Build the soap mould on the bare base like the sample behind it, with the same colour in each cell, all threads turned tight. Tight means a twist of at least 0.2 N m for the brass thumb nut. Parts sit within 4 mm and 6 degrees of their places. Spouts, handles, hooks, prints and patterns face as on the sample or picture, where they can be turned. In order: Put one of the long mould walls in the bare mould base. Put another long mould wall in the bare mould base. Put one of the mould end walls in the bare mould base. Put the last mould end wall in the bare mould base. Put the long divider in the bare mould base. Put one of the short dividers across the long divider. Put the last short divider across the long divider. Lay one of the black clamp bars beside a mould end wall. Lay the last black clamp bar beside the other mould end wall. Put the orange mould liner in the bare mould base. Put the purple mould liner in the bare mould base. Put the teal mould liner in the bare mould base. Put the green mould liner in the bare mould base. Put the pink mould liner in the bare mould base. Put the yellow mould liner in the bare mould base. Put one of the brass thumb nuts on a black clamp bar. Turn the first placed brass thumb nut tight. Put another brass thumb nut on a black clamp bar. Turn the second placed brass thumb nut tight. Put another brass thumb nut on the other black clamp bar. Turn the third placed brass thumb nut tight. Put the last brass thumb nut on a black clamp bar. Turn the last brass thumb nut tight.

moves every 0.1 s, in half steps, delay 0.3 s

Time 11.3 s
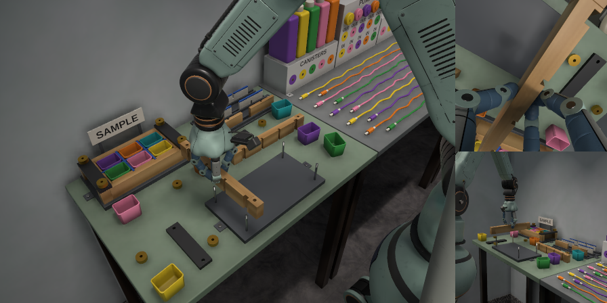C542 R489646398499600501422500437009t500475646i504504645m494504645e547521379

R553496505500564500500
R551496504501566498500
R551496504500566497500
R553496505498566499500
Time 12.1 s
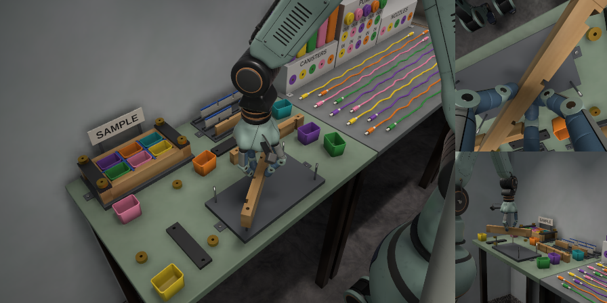C542 R512645400500600500405500531009t500475646i504504645m494504645e561514377

R529512503501538498500
R514518502500518500500
R507514501498506499500
hold
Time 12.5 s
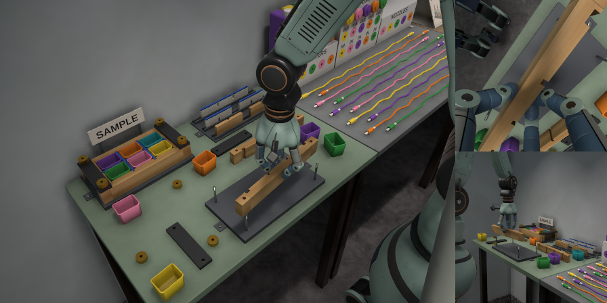C542 R523645401500600501429500570009t500475646i504504645m494504645e567512376

hold
hold
R498508499500498500500
R497516500498496499500
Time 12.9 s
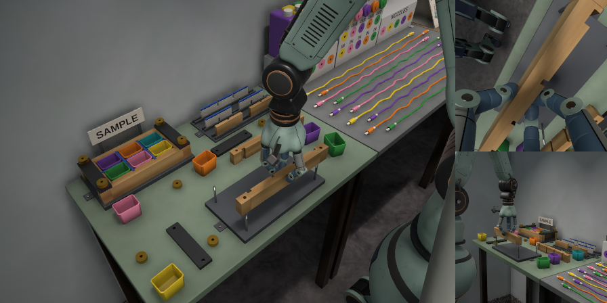C542 R525648402501600500435500576009t500475646i504504645m494504645e566513377

R497516500498496499500
R500514500498498499500
R501510498
R500508500
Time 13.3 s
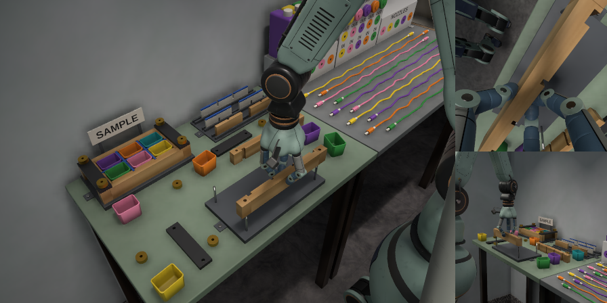C542 R525650402501600500434501575009t500475646i504504645m494504645e564514378

hold
hold
hold
R500510500
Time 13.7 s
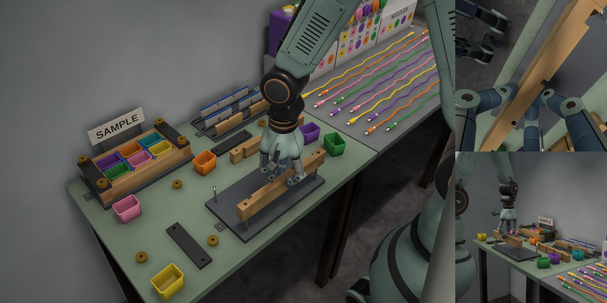C542 R525653402502600499433502574009t500475646i504504645m494504645e562515380

R500524500
R500532500
R500538500
R500540500
